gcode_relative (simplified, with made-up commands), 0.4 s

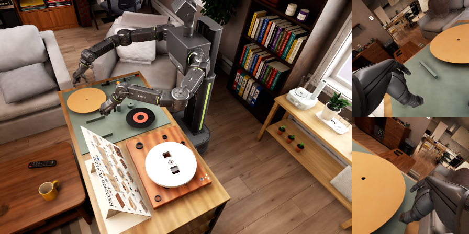R 726 -205 60, 0 20 -98, 100 -1 0, 41, tips 13 3 105, 13 76 106, 5 37 62, -8 33 56, -18 33 50. L 654 168 108, -1 -16 -99, -100 8 0, 41, tips 13 -3 104, 13 -76 105, 5 -37 63, -8 -34 55, -18 -32 50. Base. Camera 814 1132 1067, -37 -58 -73, -87 48 6

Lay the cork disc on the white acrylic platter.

T1 G91 G1 X0.0 Y-0.3 Z0.0 A0.0 B0.0 C0.0 S40.1
T2 G91 G1 X47.3 Y-74.1 Z-18.3 A-1.5 B0.7 C3.0 S40.6
